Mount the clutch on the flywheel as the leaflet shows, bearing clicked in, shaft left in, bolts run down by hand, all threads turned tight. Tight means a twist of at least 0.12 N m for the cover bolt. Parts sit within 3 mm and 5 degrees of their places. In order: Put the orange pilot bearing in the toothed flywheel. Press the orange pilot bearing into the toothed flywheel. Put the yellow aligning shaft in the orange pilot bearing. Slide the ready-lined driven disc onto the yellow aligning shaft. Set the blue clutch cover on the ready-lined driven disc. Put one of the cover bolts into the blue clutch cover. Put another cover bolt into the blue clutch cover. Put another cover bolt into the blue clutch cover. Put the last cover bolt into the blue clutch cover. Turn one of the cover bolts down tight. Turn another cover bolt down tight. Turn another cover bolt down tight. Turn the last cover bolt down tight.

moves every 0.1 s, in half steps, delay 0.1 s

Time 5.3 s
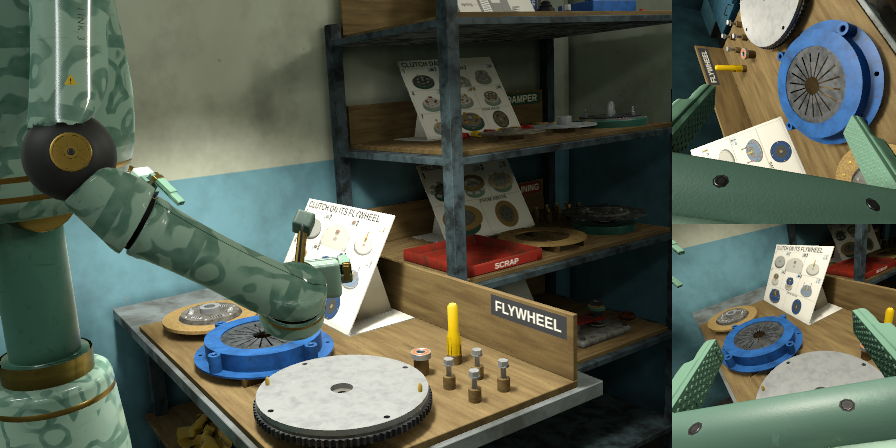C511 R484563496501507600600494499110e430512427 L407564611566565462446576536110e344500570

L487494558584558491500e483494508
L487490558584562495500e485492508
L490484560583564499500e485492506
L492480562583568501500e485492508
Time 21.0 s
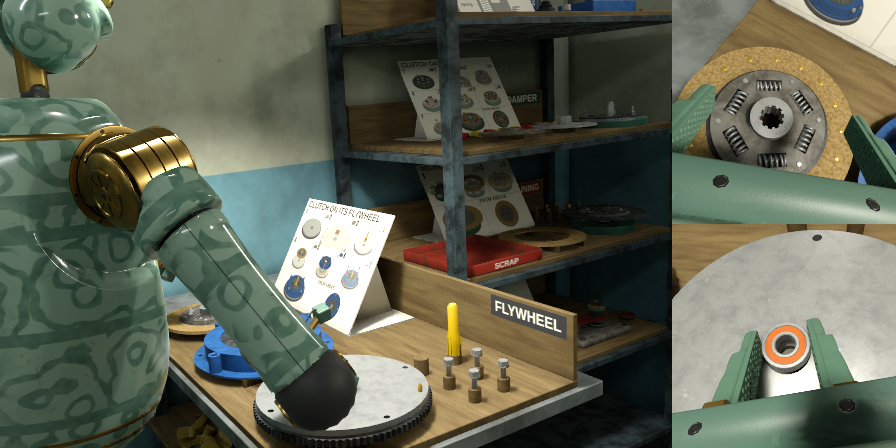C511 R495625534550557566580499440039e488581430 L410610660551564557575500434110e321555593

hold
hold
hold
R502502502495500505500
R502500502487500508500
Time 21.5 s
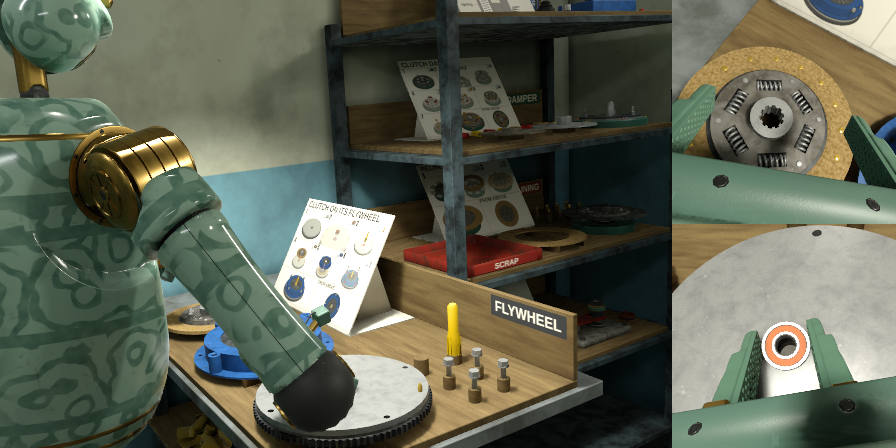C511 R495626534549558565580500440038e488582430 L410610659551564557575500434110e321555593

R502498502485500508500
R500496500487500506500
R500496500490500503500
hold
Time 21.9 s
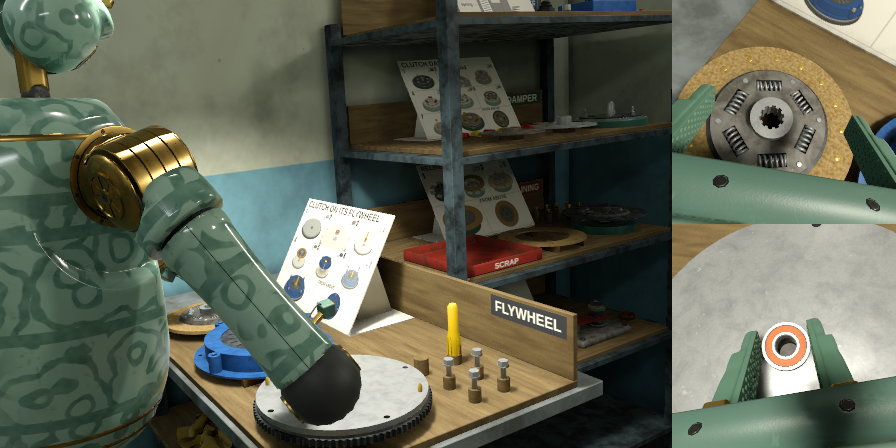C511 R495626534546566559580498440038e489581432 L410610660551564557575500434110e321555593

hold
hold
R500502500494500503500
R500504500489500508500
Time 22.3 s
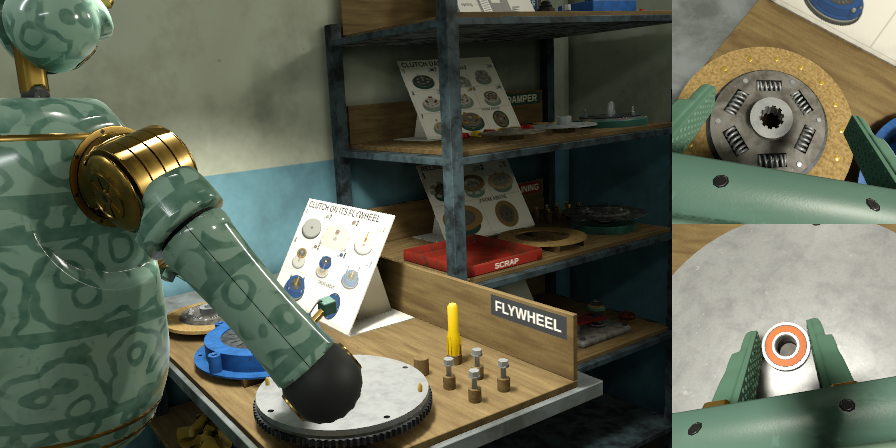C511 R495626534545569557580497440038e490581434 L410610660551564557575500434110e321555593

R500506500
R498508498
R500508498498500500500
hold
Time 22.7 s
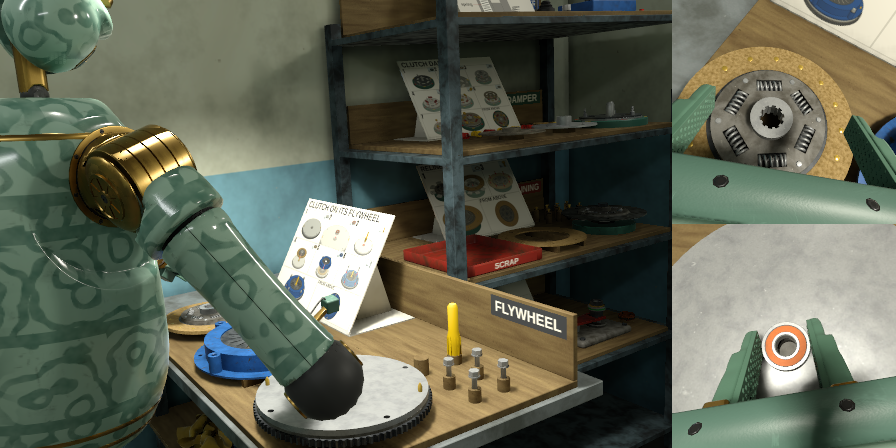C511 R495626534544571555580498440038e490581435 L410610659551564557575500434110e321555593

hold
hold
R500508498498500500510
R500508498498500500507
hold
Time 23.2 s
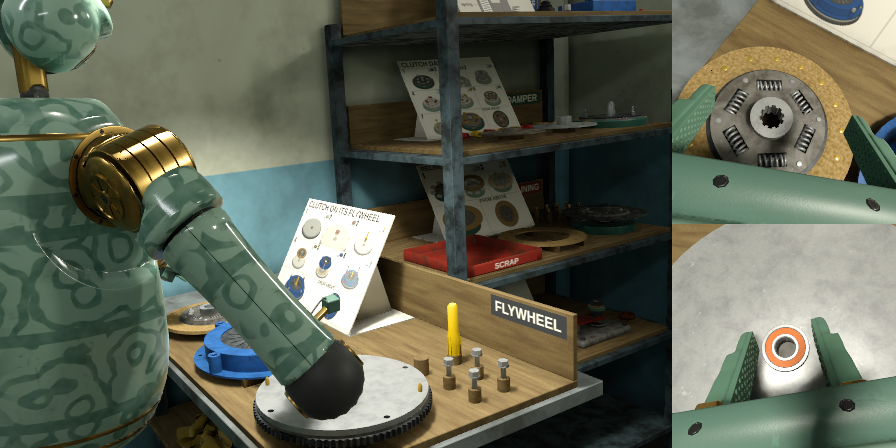C511 R496626534544572555580498440048e490581434 L410610659551564557575500434110e321555593

hold
R498504498503500496500
R498498498513500492500
R498490498519500489500
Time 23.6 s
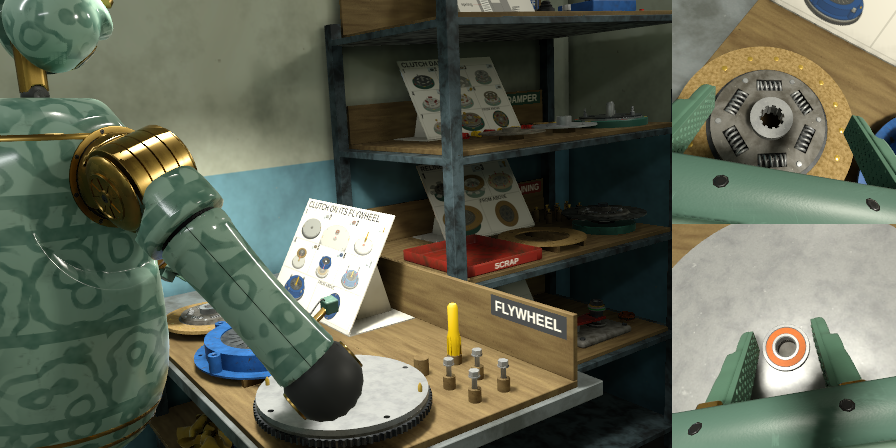C511 R495626534545568558580498440045e490581433 L410610660551564557575500434110e321555593

R497484496521500487500
R497486496517500490500
hold
R500498500
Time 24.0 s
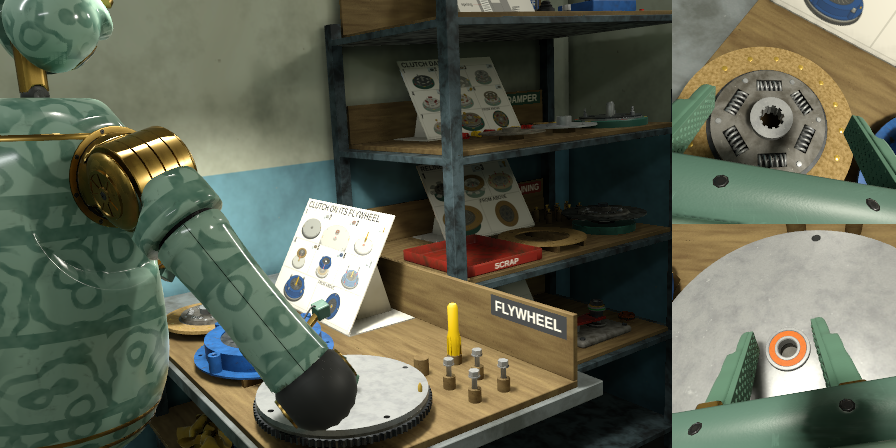C511 R495624533550558565580500439045e488581429 L410610660551564557575500434110e321555593

R500498500502500500500
R500498500502500500473
hold
hold
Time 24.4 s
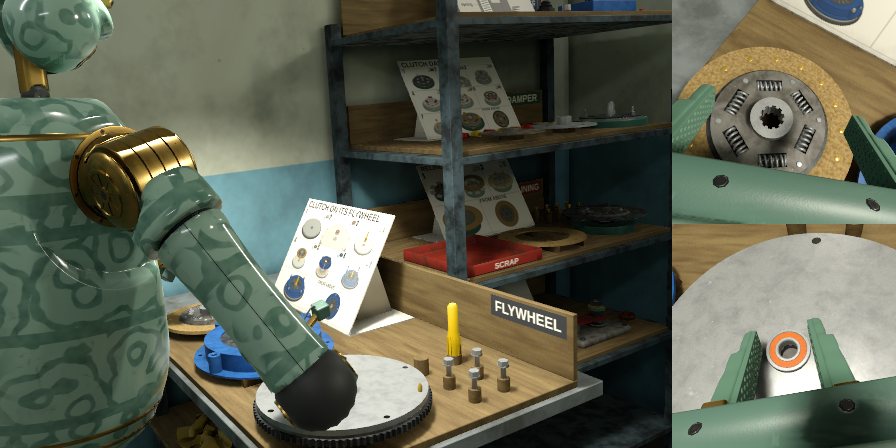C511 R495624533550557565580500439018e488581429 L410610660551564557575500434110e321555593

hold
R500502500
R500506498
R500510498
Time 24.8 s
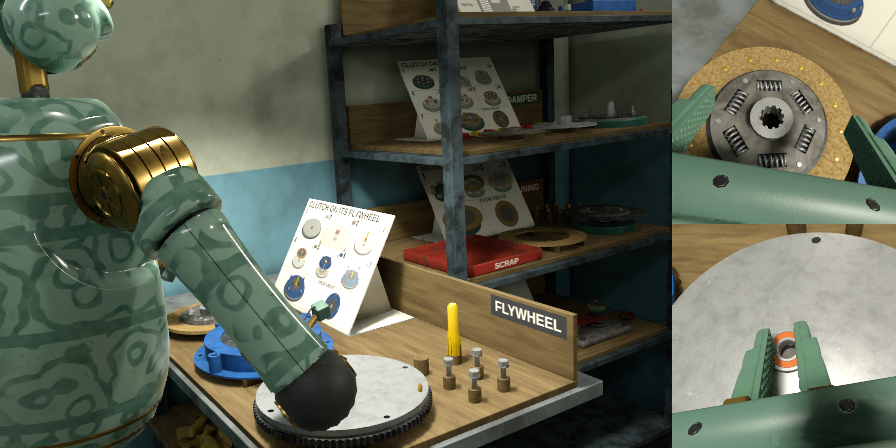C511 R495624534550557565580500439018e488581429 L410610660551564557575500434110e321555593

R500514500
R498514500
R498518498
R499524496
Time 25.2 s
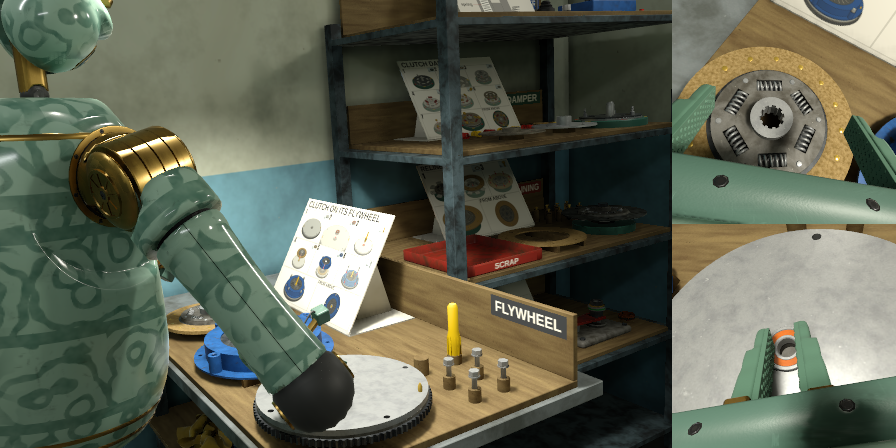C511 R495625534550556566580500439018e487582429 L410610659551564557575500434110e321555593

R499528496
R499528496
hold
hold
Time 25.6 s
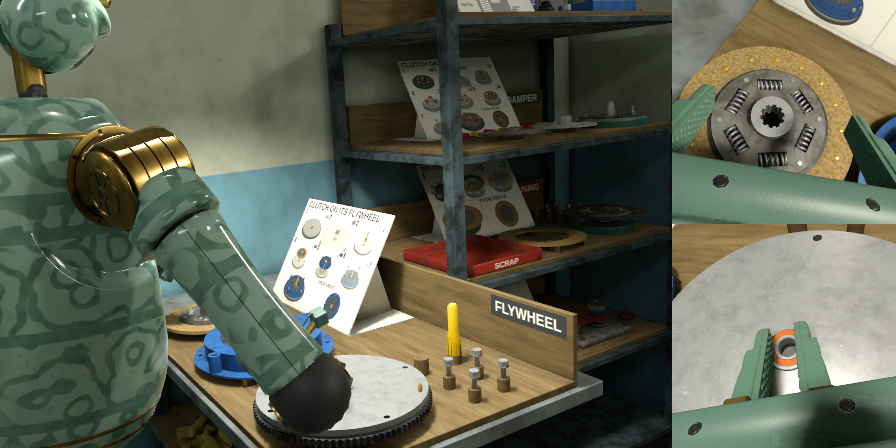C511 R495626534551554567580500439018e487582429 L409610659551564557575500434110e321555593

R501512496
R504494497
R515474510
R530458526498500502532
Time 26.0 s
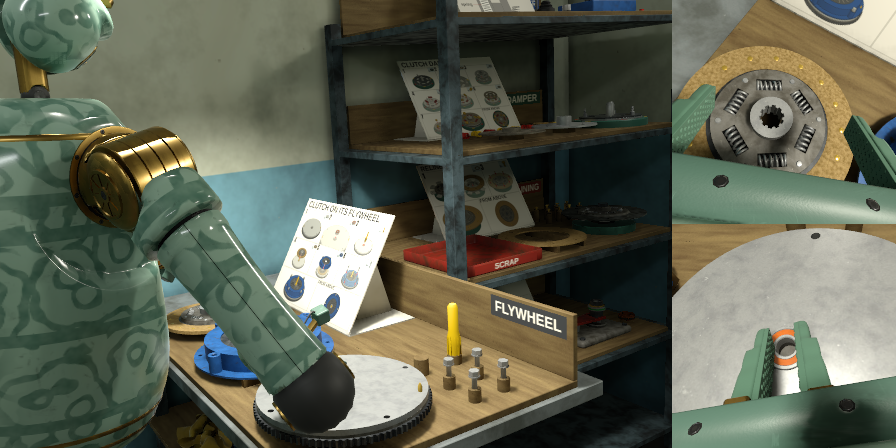C511 R496623535550556566580500439018e488581430 L410610660551564557575500434110e321555593

R552466542
R572478557498502500500
R581482564
R583482566500502500500
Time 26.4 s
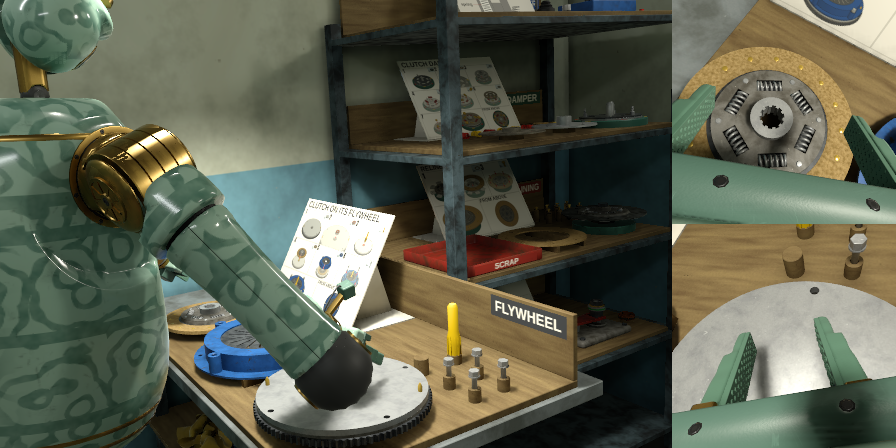C511 R511618546551557564579500438050e495578440 L410610660551564557575500434110e321555593

R581482564
R581482562
R579482562500502500500
R581482564
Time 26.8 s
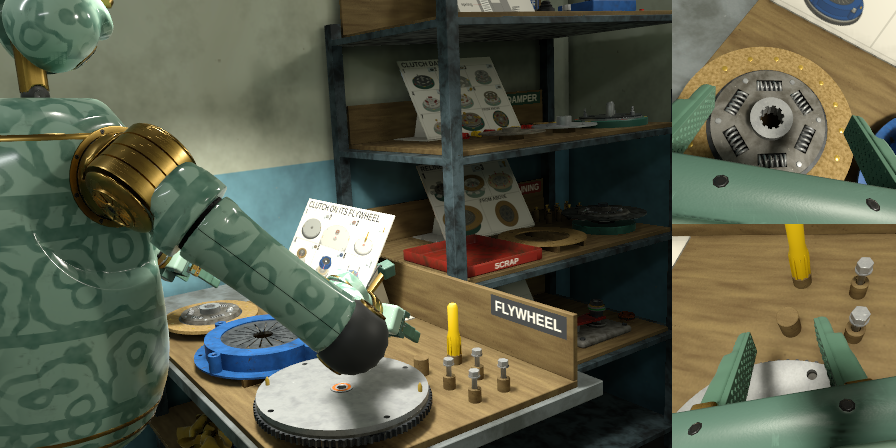C511 R529614561551557564578500437050e500573454 L410610660551564557575500434110e321555593

R581484564500502500500
R577484561
R565486550
R551488538500502498500
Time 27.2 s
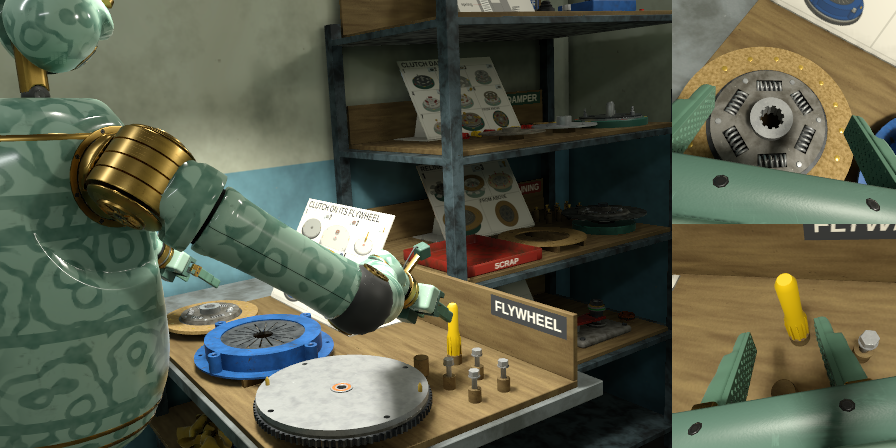C511 R546610574552557564577500437050e502566470 L410610660551564557575500434110e321555593

R527494519
R507498505500500500500
hold
hold
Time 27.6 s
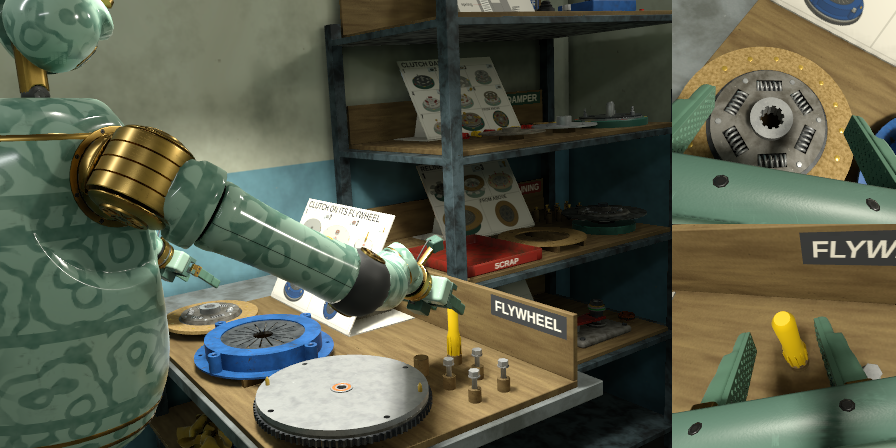C511 R549609577552557563577500436050e502564474 L410610660551564557575500434110e321555593

hold
hold
R509510509500500500490
R519522520
R519530524
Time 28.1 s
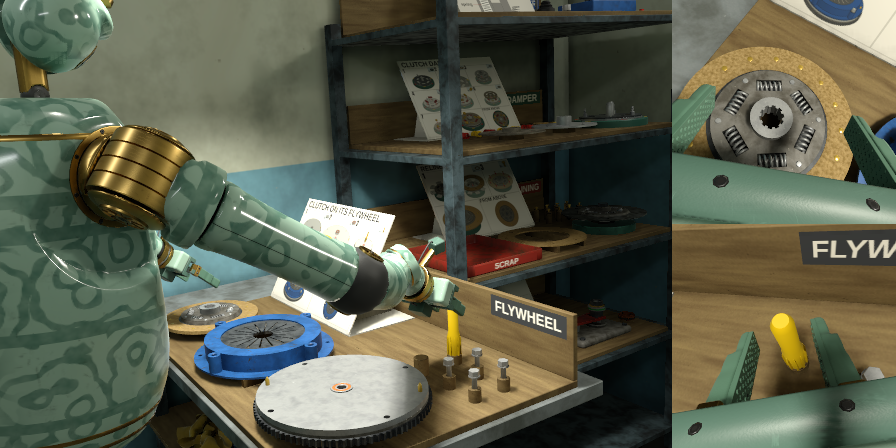C511 R551612579552557563577500436040e501563478 L410610659551564557575500434110e321555593

R517530520
R509516511
R502504502
hold
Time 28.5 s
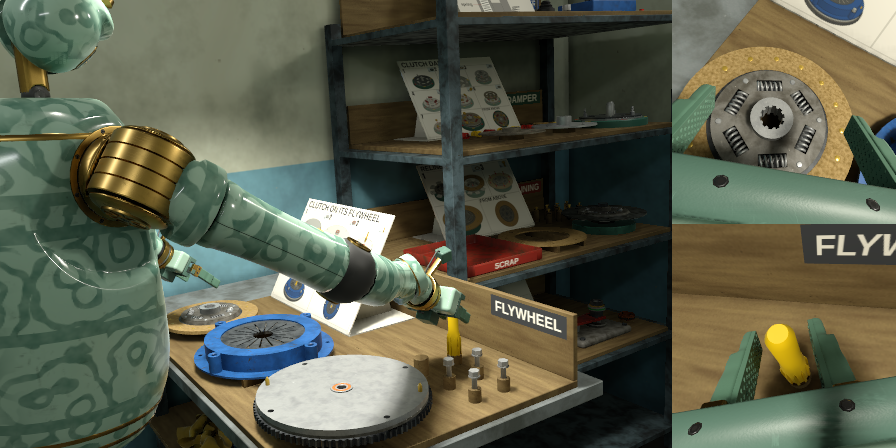C511 R554616582552557563577500436040e498562484 L410610660551564557575500434110e321555593

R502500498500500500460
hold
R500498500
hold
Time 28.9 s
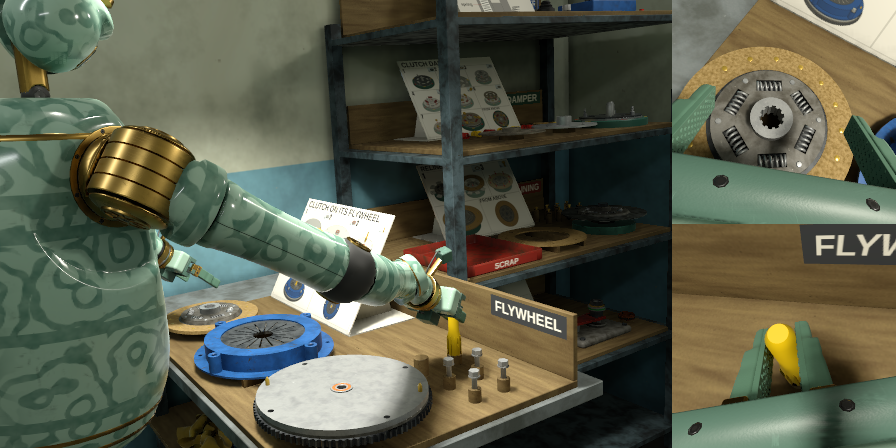C511 R554616582552557563577500436020e498562484 L410610660551564557575500434110e321555593

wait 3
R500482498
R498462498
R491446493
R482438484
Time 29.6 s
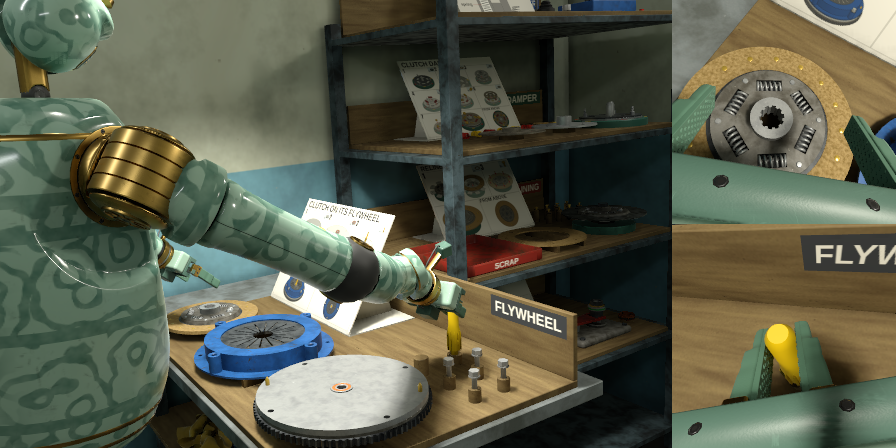C511 R554611582552557563577500436021e501561480 L410610660551564557575500434110e321555593

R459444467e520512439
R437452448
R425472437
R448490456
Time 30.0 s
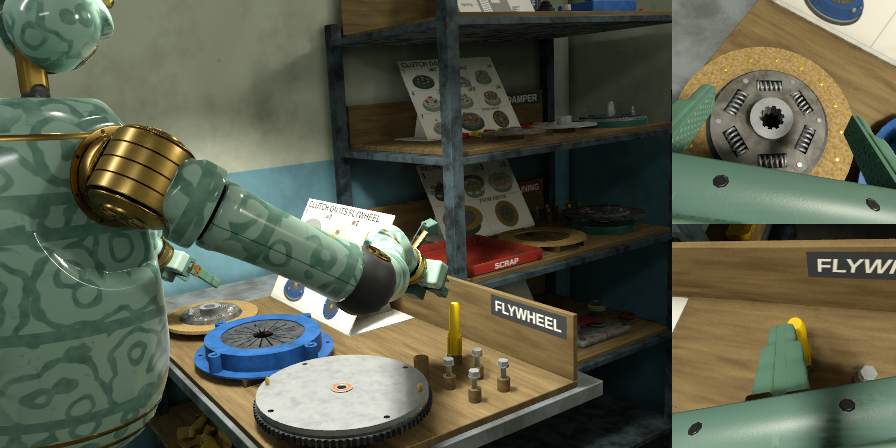C511 R543599573552557563577500436000e505565465 L410610660551564557575500434110e321555593

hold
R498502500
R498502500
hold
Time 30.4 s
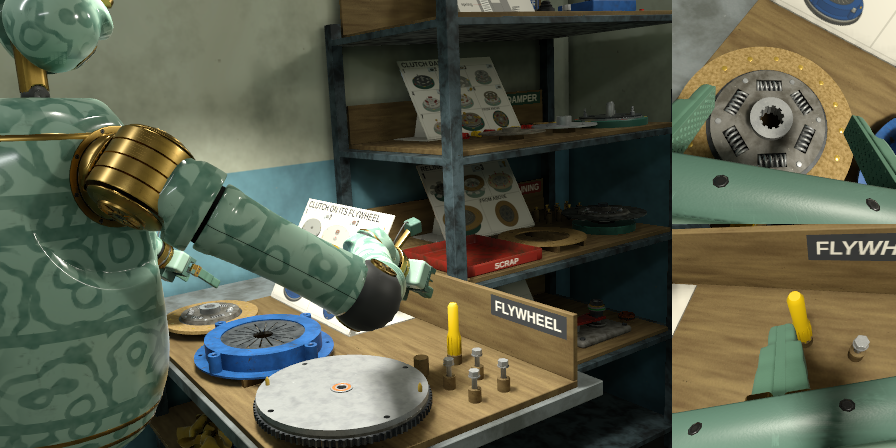C511 R539599570552557563577500436000e505565463 L410610660551564557575500434110e321555593

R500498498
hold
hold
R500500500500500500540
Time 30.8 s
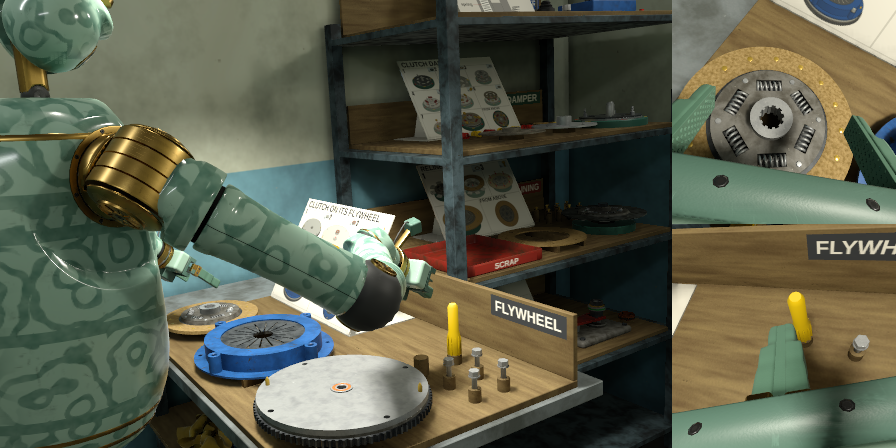C511 R539599569552557563577500436000e505565462 L410610660551564557575500434110e321555593

R500498500500500500540
R498498500500500500540
hold
hold
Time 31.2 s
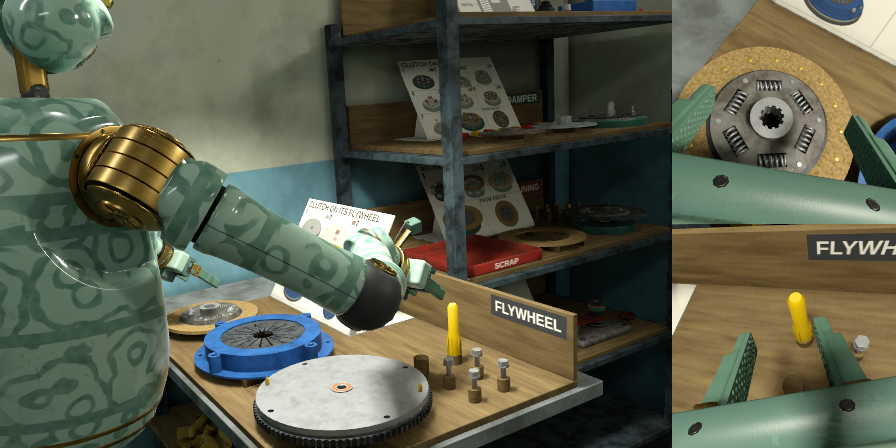C511 R539599570552557563577500436050e505565463 L410610660551564557575500434110e321555593

hold
R506504501
R515514508
R526526517
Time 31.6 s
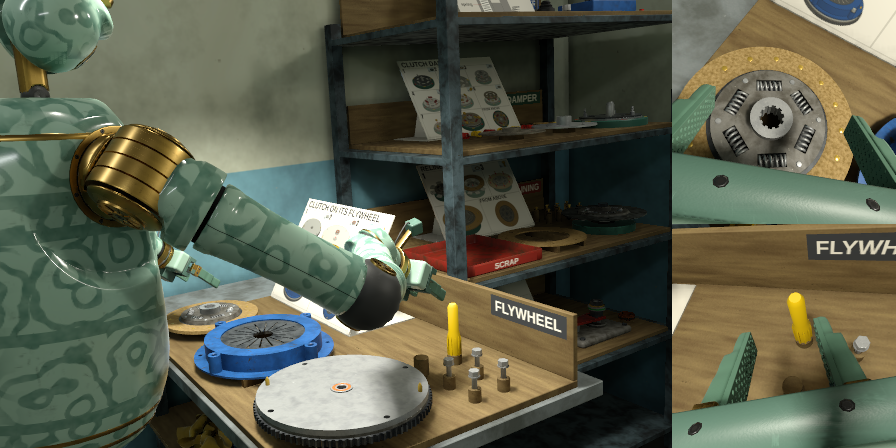C511 R540600570552557563577500436050e504565464 L410610660551564557575500434110e321555593

R537534523
R537534523
R530528516
R519516510
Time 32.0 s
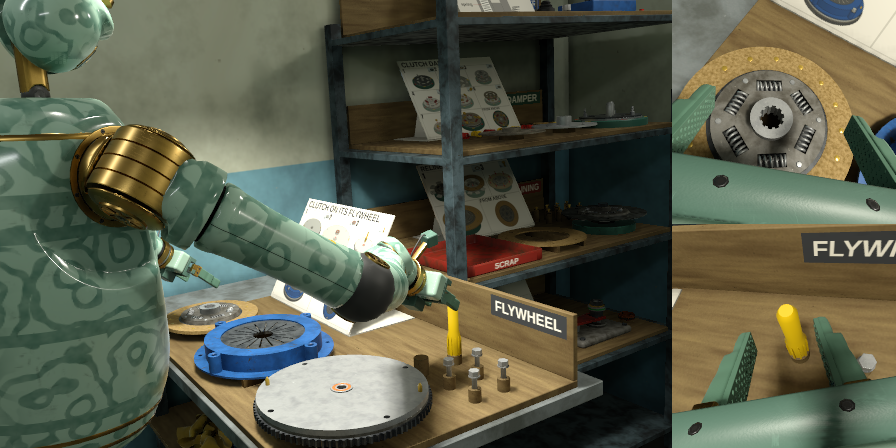C511 R548608575552557563577500436050e503564471 L410610660551564557575500434110e321555593

hold
R502500500
R500500498500502500500
R500498500
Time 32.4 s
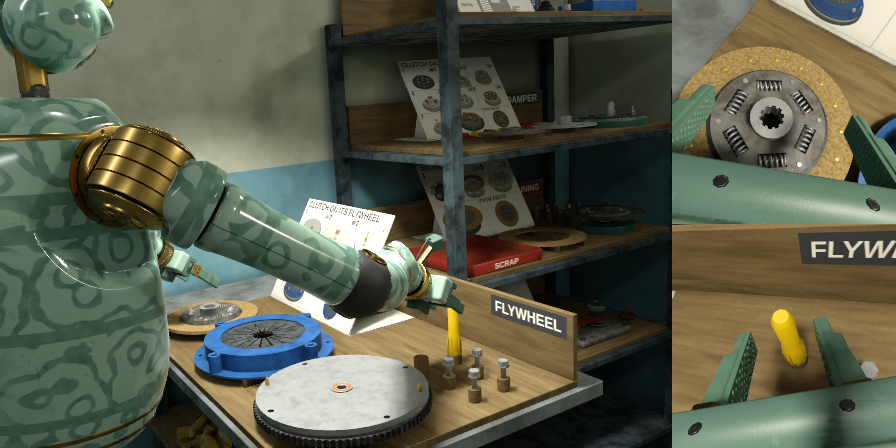C511 R549609576552557563577500436050e502564472 L410610660551564557575500434110e321555593

R500498500
R505506505500500500490
R514518518
R522528527
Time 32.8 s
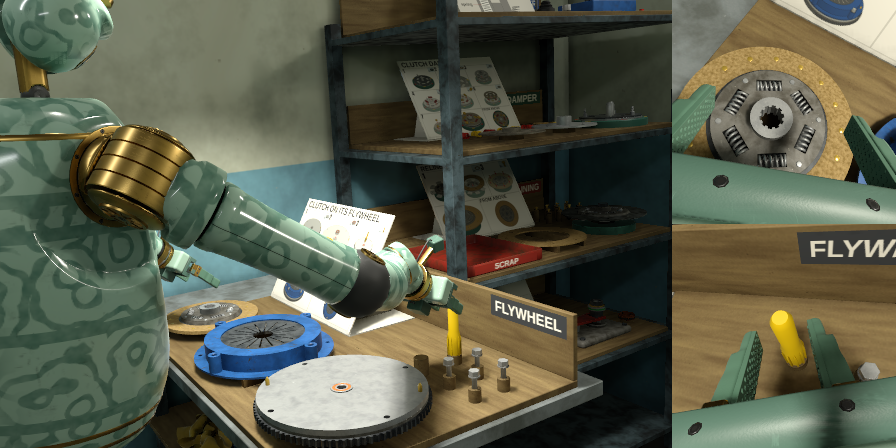C511 R551611578553557563577500436040e501564476 L410610659551564557575500434110e321555593

R522534527
R514528518
hold
R500500500
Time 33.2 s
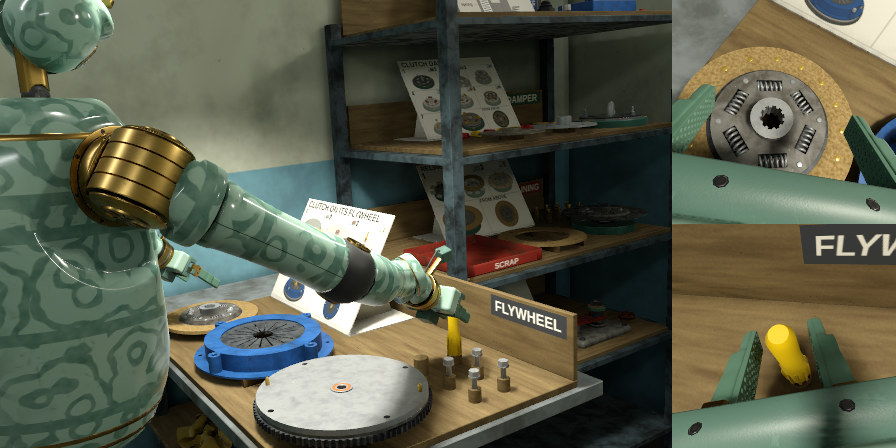C511 R554616582552557563577500436040e497563484 L410610660551564557575500434110e321555593

hold
R500500500500500500460
hold
hold
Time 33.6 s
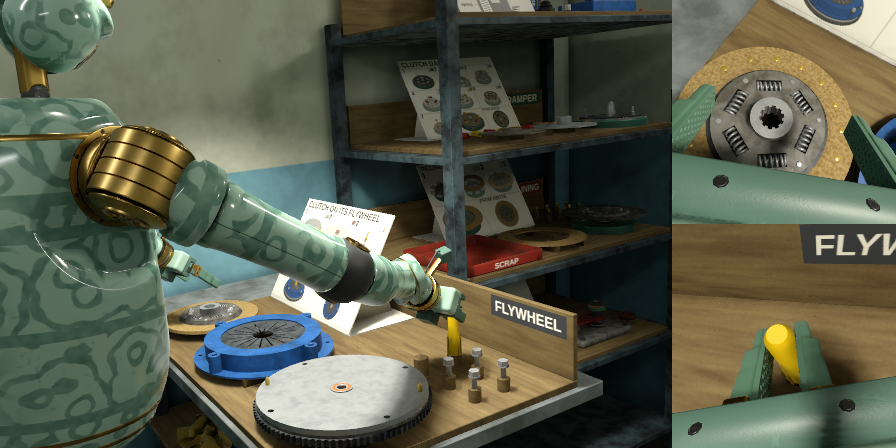C511 R554616582553557563577500436019e497562485 L410610660551564557575500434110e321555593

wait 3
R500480498
R500462498
R493446493
R480438484
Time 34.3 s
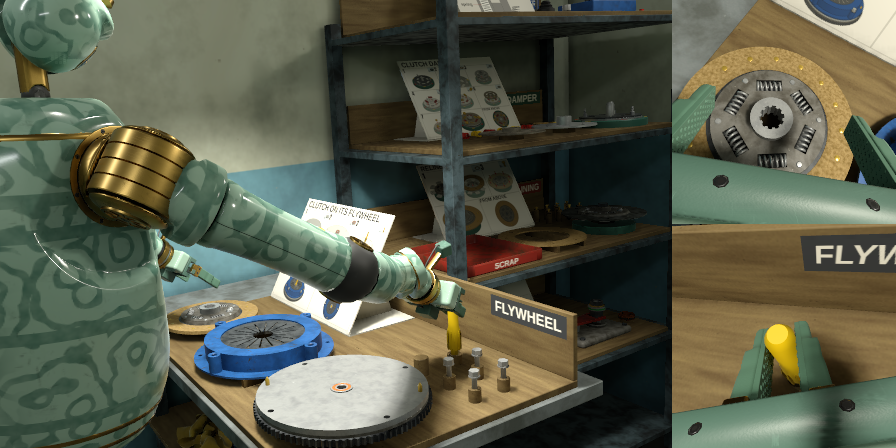C511 R554611582553558563577500436019e500561481 L410610660551564557575500434110e321555593

R457440465
R439452448
R425472437
R419490434
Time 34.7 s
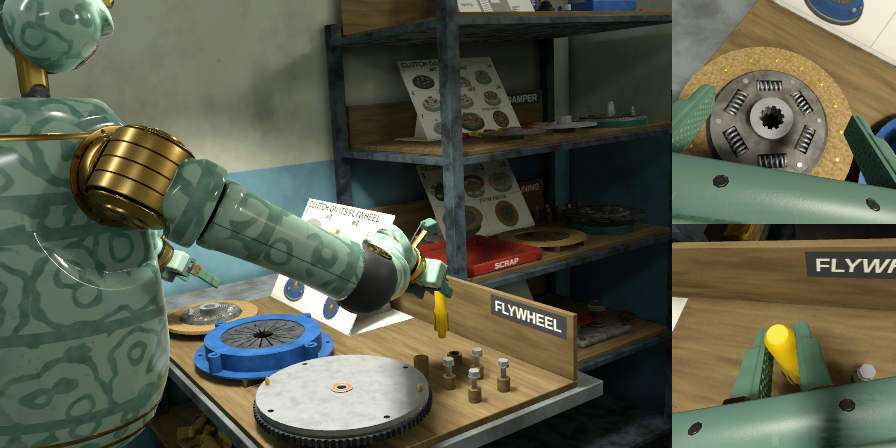C511 R543599573553557563577500436019e505564464 L410610660551564557575500434110e321555593

R417500434
R416502432
R416502430
R416502432e481528444
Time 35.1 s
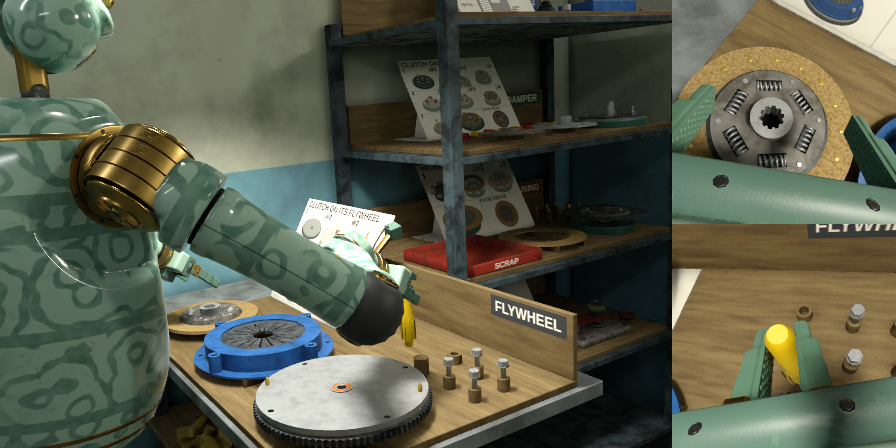C511 R527599560553557563577500436019e504568453 L410610660551564557575500434110e321555593

R416504432
R415502433
R416502432
R423506437
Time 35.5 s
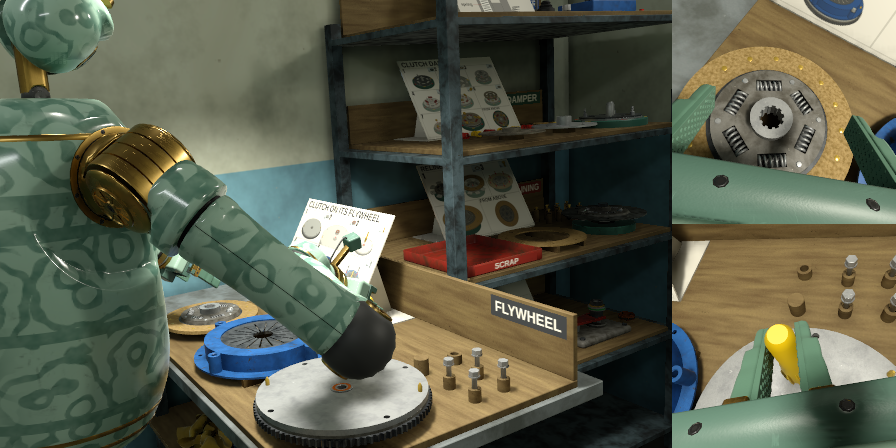C511 R506599543552557563577500436019e499574438 L410610660551564557575500434110e321555593

R448514458
R475520481
R491516495
hold
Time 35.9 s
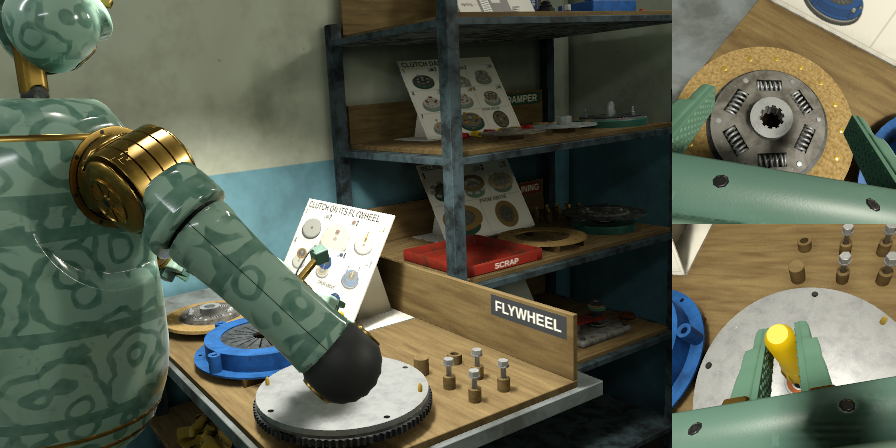C511 R497602535553557563577500436019e496576434 L410610660551564557575500434110e321555593

hold
hold
R498504498 L505516505500500500462
R498508498 L508534515
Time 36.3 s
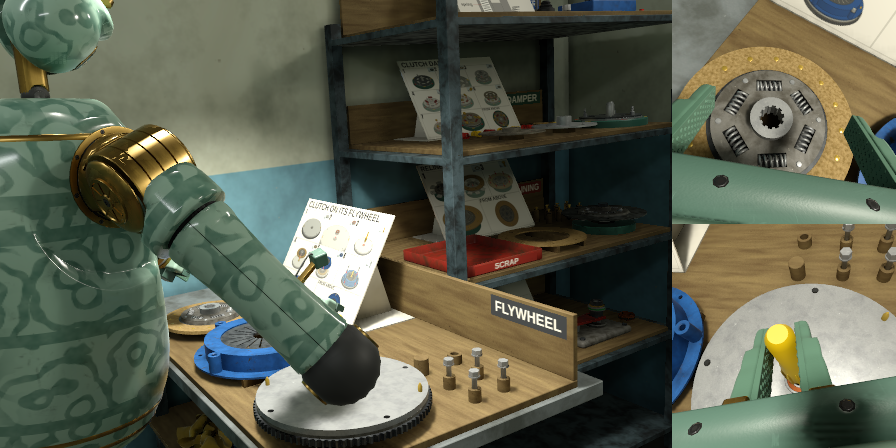C511 R496603535553557563577500436019e495577434 L410610660551564557575500434110e321555593

R498512500 L511546521
R498516500 L513556522
R500516498 L510552517
R500514498 L505542507
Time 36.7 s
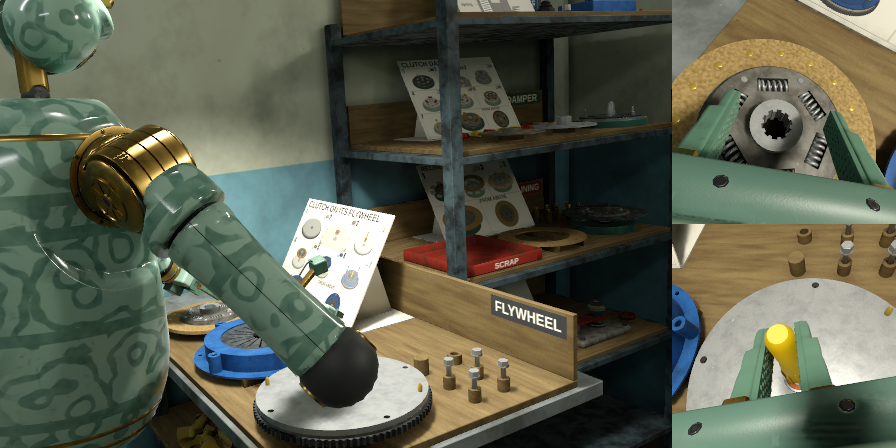C511 R496606535553558563577500436019e494577434 L413623665551565557575500433072e330562593

R500514498 L500532500
R498514500 L498522498500500500460
R498510500 L498512500500500500460
R500506500 L498504500500500500460
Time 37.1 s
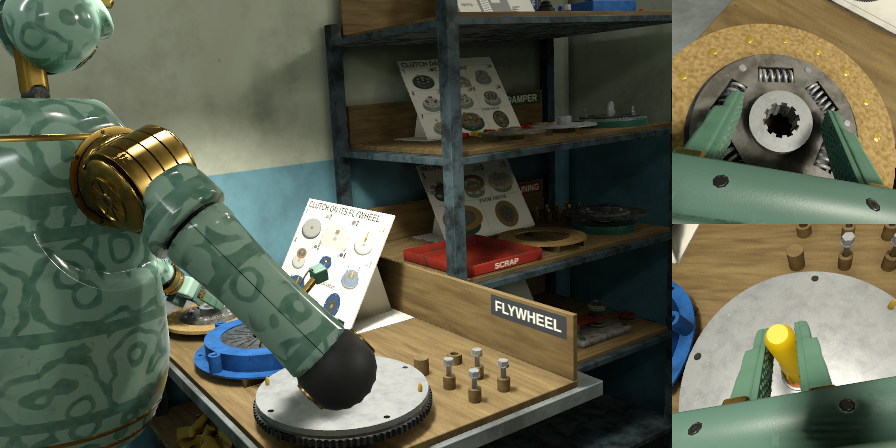C511 R496609535553557563577500436019e494578434 L413628665551564557575500433049e332564592

L500500498500500500490
L500500498500500500490
R500506498 L500500500500500500490
hold
hold
